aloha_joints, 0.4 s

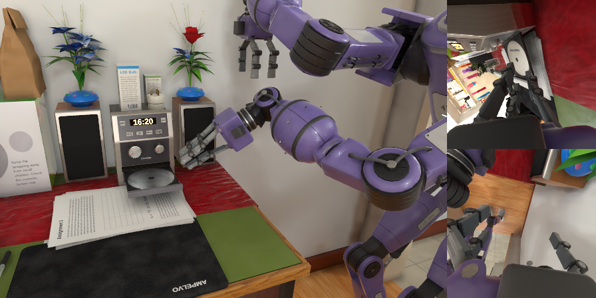R joints 125 2 77 119 78 115 83, 453 -367 291, 0 0 -100, 0 -100 0, 128. L joints 88 11 -54 87 1 -82 -25, 688 -227 102, 81 -16 -57, -56 11 -82, 20. Torso joints 353. Camera 894 488 423, -36 -86 -37, -93 37 3
[1.530, 0.199, -0.949, 1.513, 0.011, -1.438, -0.439, 0.16, 2.180, 0.039, 1.339, 2.073, 1.360, 2.012, 1.453, 1.00, 0.353]

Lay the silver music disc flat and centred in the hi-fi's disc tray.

[1.473, 0.266, -0.987, 1.716, -0.101, -1.518, -0.399, 0.47, 2.180, 0.039, 1.339, 2.073, 1.360, 2.011, 1.453, 1.00, 0.353]
